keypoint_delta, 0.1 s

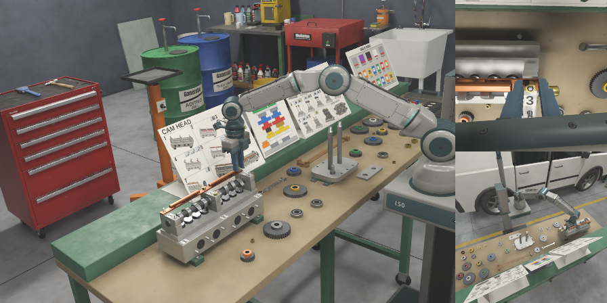R -25 721 1525, 1 100 0, 61 -1 79, 20. Base. Camera 906, -4 40 92, 100 9 0

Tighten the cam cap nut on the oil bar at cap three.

R500500500500500500500500500 B500500500
